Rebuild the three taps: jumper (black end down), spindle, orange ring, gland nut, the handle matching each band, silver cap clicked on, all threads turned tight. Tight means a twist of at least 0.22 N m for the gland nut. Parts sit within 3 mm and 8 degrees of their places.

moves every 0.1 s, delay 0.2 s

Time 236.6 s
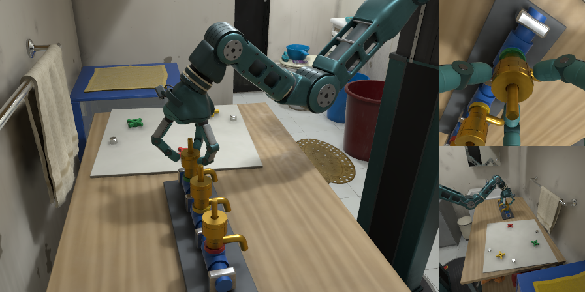C528 R486598429500600500596500526049t500467642i528516641m472516641e553572462

Rt500513492i486492492m514492492
Rt500503498i498499499m502499499
Ri496498500m503498500
Rt500501500i492495496m508495496
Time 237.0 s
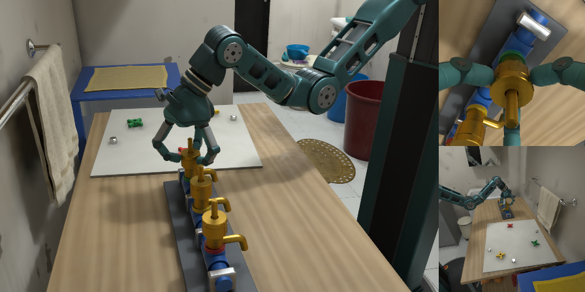C528 R486599429500600500596500528035t500474635i522513635m478513635e554573463

Rt500511495i480489487m520489487
Rt500520489i473485476m527484476
Rt500518489i474485477m526485477
R499500500500501500500
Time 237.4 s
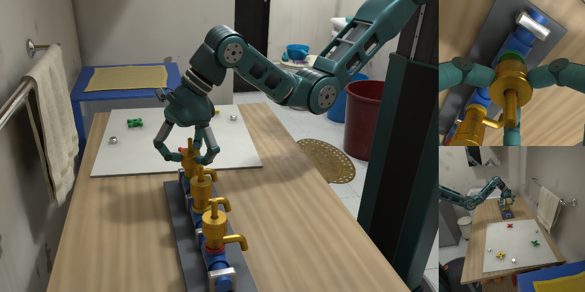C528 R487599429500600500596500528034t500473636i521512635m479512635e554573463

R499500500500513500500
R499500500500527500500
R499500500500536500500
R499500500500536500500
R499500500500525500500
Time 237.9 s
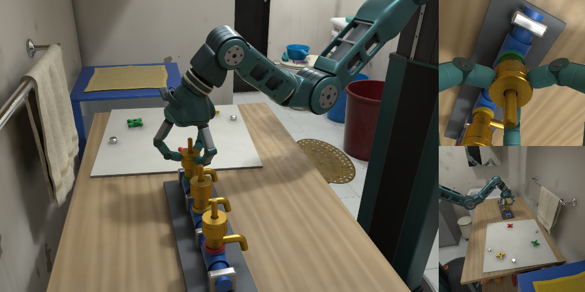C528 R487599429499600500599501511034t500474636i521512635m479512635e554573461

hold
hold
hold
R499500500500515499500
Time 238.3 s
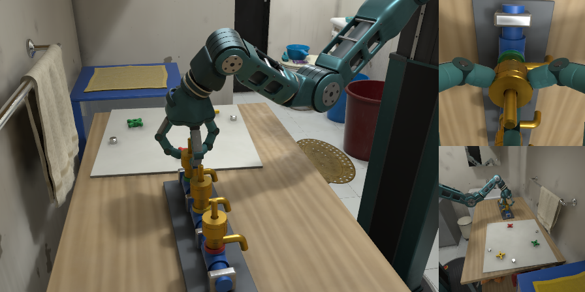C528 R487599429499600500597501475034t500474636i521512635m479512635e554570458

R499500500500529499500
R499500500500537500500
R500500501500535500500
R500500501500523500500
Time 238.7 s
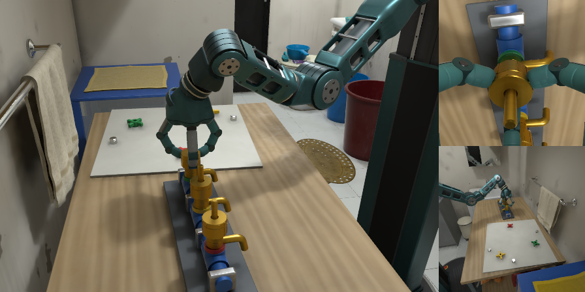C528 R487599429500600500590500457034t500474636i521512635m479512635e552567456

hold
hold
hold
R500500501500515499500
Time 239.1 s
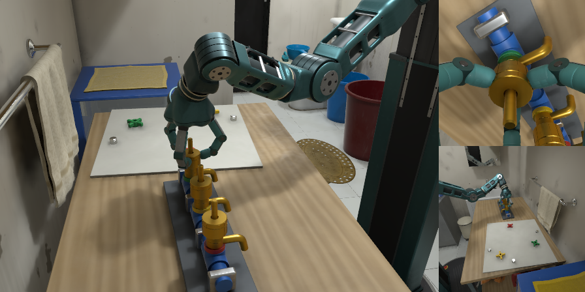C528 R486599429499600500571501430034t500474636i521512635m479512635e550562453

R500500501500530499500
R500500501500538500500
R500500501500536500500
R500499502500524500500
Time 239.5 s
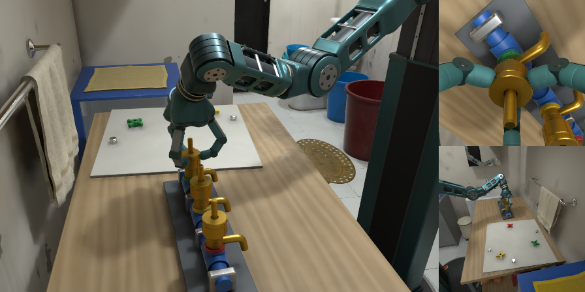C528 R486599429500600500551500414033t500474636i521512635m479512635e547554451

hold
hold
R500500502
Rt500514492i479489485m522489484
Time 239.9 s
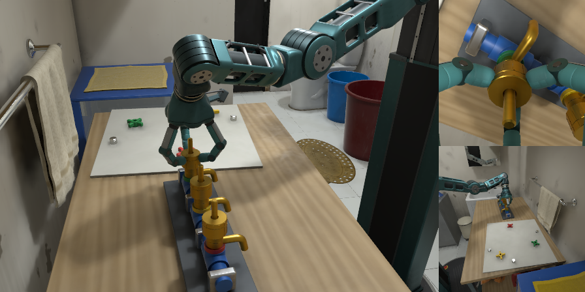C528 R487599428500600500527500404034t500473636i521512635m479512636e545549450

R500499502500502500500t500505498i492496496m508496496
Rt500499500i500500501m500500501
Rt500498500i501501500m499500500
Rt500498500i502501500m499501500
Rt500497500i502501499m499501499
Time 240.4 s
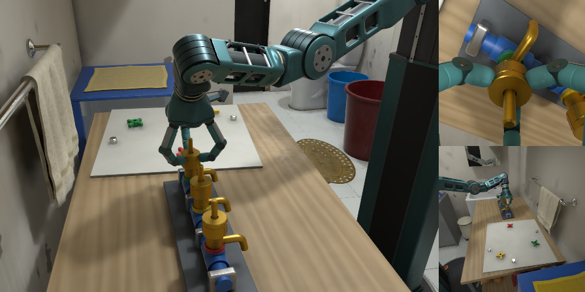C528 R487599429500600501526501403035t500473636i521512636m478513636e545549450

Rt500495500i505503499m496503499
Rt500496500i506504500m495503500
Rt500498500m495503500
Ri502501501m498501500
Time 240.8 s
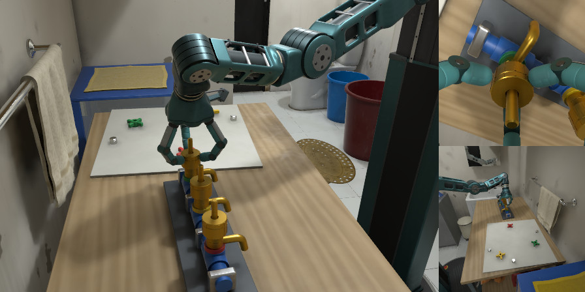C528 R486599429500600501525501403041t500469636i524514636m476514636e544548450

R500500499
Rm501500500
hold
hold
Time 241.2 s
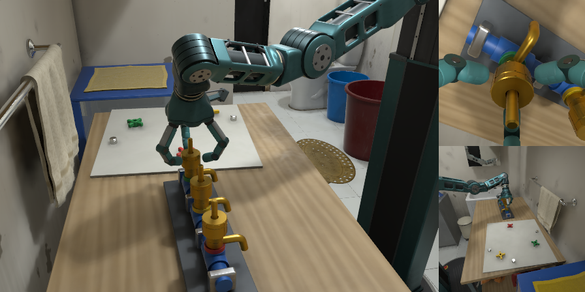C528 R486599429500600500525500403049t500467636i528516636m471516636e544548450

hold
R500498500500498500500t500499502i502501503m498501503
R500496500500496500500
R500495500500495500500t500499502
R500495500500494500500
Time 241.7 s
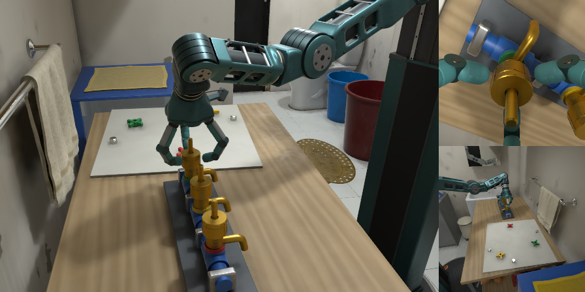C528 R486598429500600500527500404051t500467638i530517639m470517638e545549450

R500494500500494500500t500499501
R500492500500493500500
R500485500500489500500
R500478502500486500500
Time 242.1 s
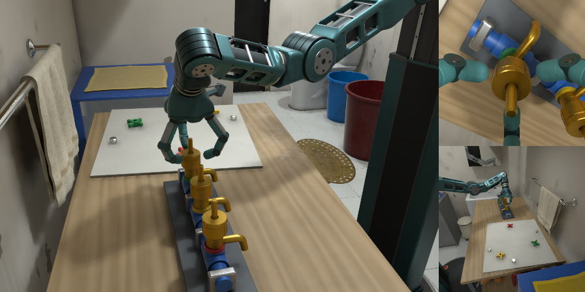C528 R486596429500600500536500407053t500466639i530517639m470517639e545551450

R500474505500484500500
R499475510500485500500
R497480517500487500500
R496487526500489500500
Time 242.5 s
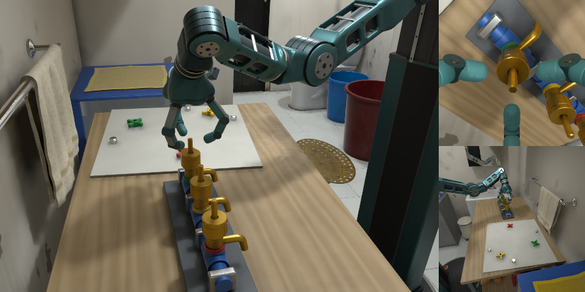C528 R486586431500600500555500416053t500465639i530517639m470517639e546553451

R494499539500490500500
R493510549500490500500
R492519554500490500500
R492524553500490500500
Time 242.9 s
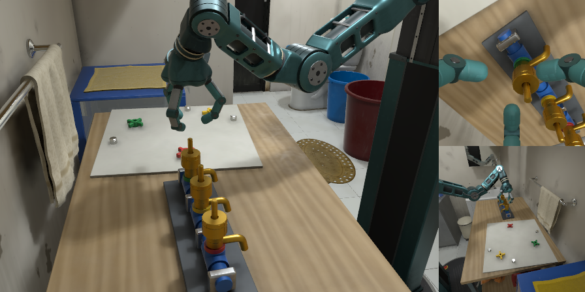C528 R484584443500600500565500424053t500465639i530517639m470517639e545558456

R492528551500490500500
R493531548500490500500
R494536544500490500500
R495540537501490500500
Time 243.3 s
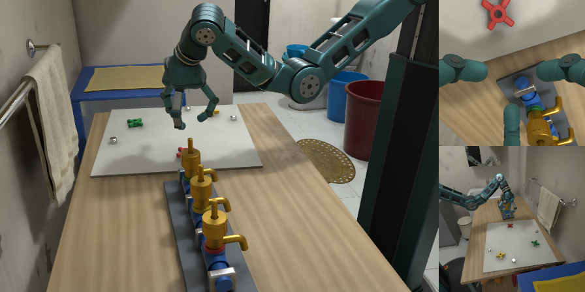C528 R481594464500600500576500435053t500465639i530517639m470517639e547570471

R497537524501492500500
R499529511500495501500
R499516503500497501500
R500507500
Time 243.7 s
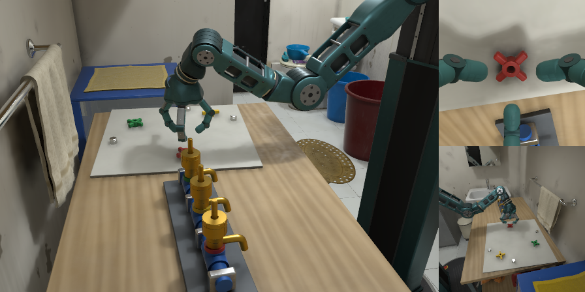C528 R479610477500600500584500445053t500465639i530517639m470517639e553580482

hold
hold
R500510500
R500520500t500503497i497499497m503498497
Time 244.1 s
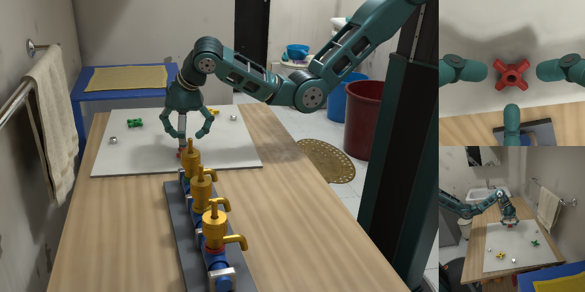C528 R479612478500600500584500446053t500465639i530517639m470517639e553580482

R500524500t500505497i496497497m505497497
R500520500499500500500t500505498m505497498
R500512500i496498499
Rt500501500i495497500m504498500
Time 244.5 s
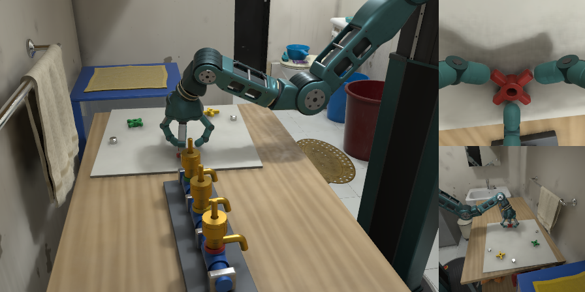C528 R479620477500600500584500446044t500470636i527515637m474515636e555582483

Ri499500500m500500501
Ri496498498m504497498
Rt500504498i491495494m509494494
Rt500508497i487492492m514492491
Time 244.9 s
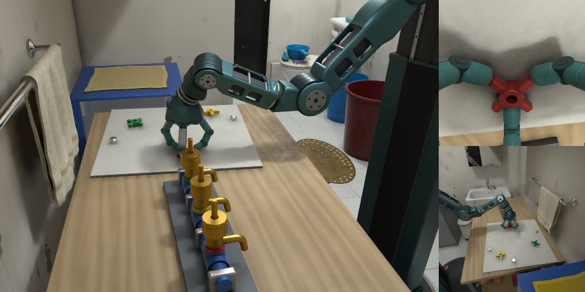C528 R479621477500600499584500446042t500470637i525514637m475514637e556583483

R500499500i488493493m512493493
R500493500
R500484500
R500471500
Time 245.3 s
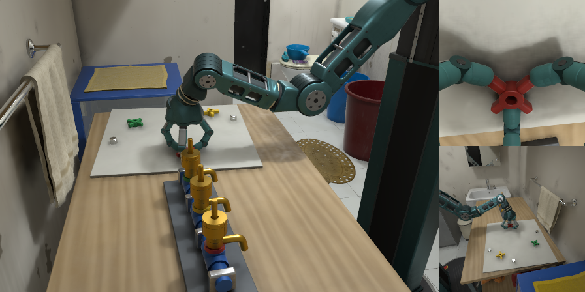C528 R479621478500600500584500446039t500472637i524514636m476514635e556582483

R500459497500499500500
R501451489500496500500
R504449480500493500500
R506454468501490499500
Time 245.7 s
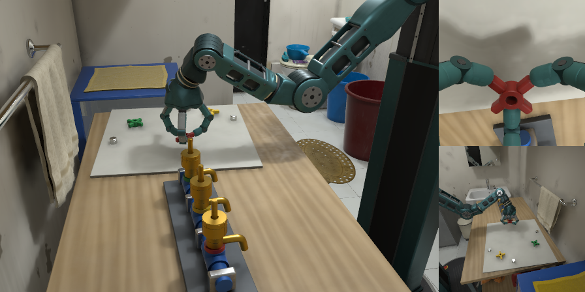C528 R479605476499600499585500448039t500472637i524514636m476514635e551578481

R508460458501488499500
R509469450500485500500
R510476447499484500500
R510482445500483499500
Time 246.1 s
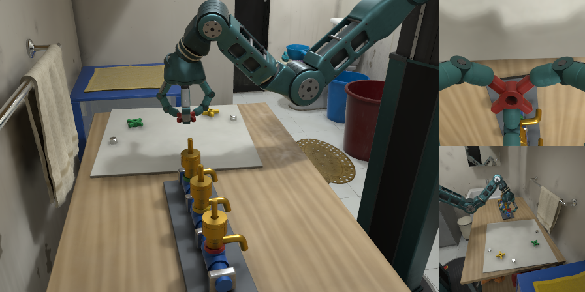C528 R482589460500600500593500463039t500472637i524514636m476514635e548572472

R510486444500483500500
R510490443500482500500
R510492442499482500500
R510494442499482500500
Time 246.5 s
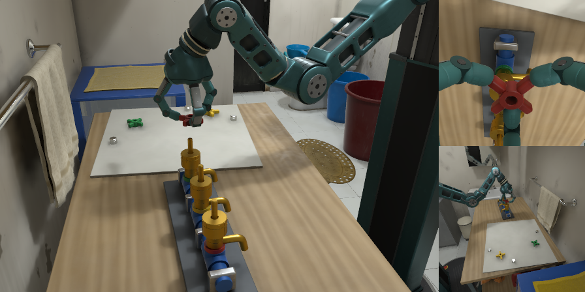C528 R486583440500600500599500484039t500472637i524514636m476514635e548567463

R511494442499482500500
R511494442500482500500
R510494442500482500500
R510494442499483500500t500507496i489493494m511492494
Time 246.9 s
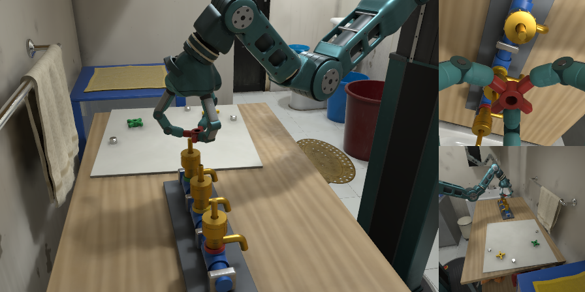C528 R490580416500600500600500510039t500472637i524514636m476514635e550561452

R510494442499483500500
R511497442499482500500
R510502446499483501500i489493493m511492494
R507510460499488501500i489493493m511492494
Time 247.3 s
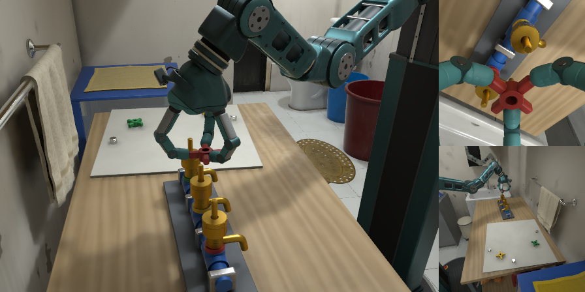C528 R494578392501600501594499534039t500472637i524514636m476514635e553550441

R504515475499493500500i489492494m511492495
R501511490499497500500i489492494m511492495
R500504497i489492494m511492494
Ri489492494m511492494
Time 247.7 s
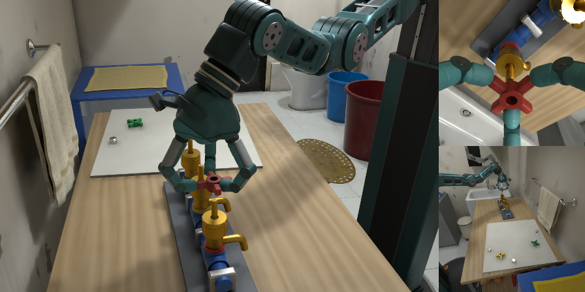C528 R498583377501600501587499549039t500472636i524514636m476514636e555540434

Ri489492494m511492494
R500501501t500510494i485490490m515490491
R500503501500500501500t500519488i475485480m525484481
R499506501501501502500t500525482i469481470m531481471
